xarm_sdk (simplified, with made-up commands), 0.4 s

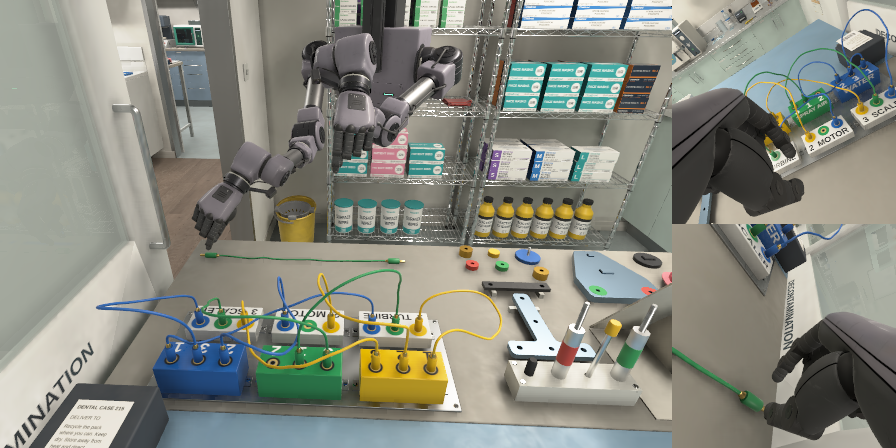R 764 -156 49, 24 -37 -90, 96 21 17, 11, tips 15 28 124, 22 65 126, 5 43 74, -11 40 66, -27 37 60. L 699 153 271, 9 -8 -99, -91 -42 -5, 11, tips 15 -28 124, 22 -64 125, 5 -44 74, -11 -40 66, -27 -37 59. Base. Camera 1367 447 537, -80 -36 -48, -41 91 1
right.set_servo_cartesian([764.5, -155.8, 49.0, 169.3, 23.8, 97.7])
right.set_gripper_position(97)
right.move_thumb(15.1, 28.1, 124.2)
right.move_index(22.0, 64.5, 125.8)
right.move_middle(5.0, 43.4, 74.0)
right.move_ring(-11.3, 40.4, 65.8)
right.move_little(-26.9, 37.2, 59.7)
left.set_servo_cartesian([699.2, 153.2, 271.4, -177.4, -6.1, -65.2])
left.set_gripper_position(99)
left.move_thumb(15.2, -27.9, 124.2)
left.move_index(22.0, -64.5, 125.5)
left.move_middle(5.0, -43.7, 74.0)
left.move_ring(-11.3, -40.3, 65.7)
left.move_little(-27.0, -37.4, 59.5)
base.move(0.0, 0.0, 0.0)

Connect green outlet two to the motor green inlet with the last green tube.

right.set_servo_cartesian([762.6, -154.7, 34.7, 165.4, 34.8, 95.2])
right.set_gripper_position(96)
right.move_thumb(15.5, 27.5, 123.9)
right.move_index(21.8, 64.9, 125.9)
right.move_middle(5.0, 44.1, 73.4)
right.move_ring(-11.5, 40.0, 65.6)
right.move_little(-27.5, 37.1, 59.7)
left.set_servo_cartesian([699.2, 153.3, 271.4, -177.4, -6.1, -65.2])
left.set_gripper_position(98)
left.move_thumb(15.2, -28.0, 124.1)
left.move_index(22.3, -65.3, 125.4)
left.move_middle(5.0, -43.7, 74.1)
left.move_ring(-11.5, -40.3, 65.8)
left.move_little(-27.0, -37.4, 59.6)
base.move(0.1, 0.2, 0.0)
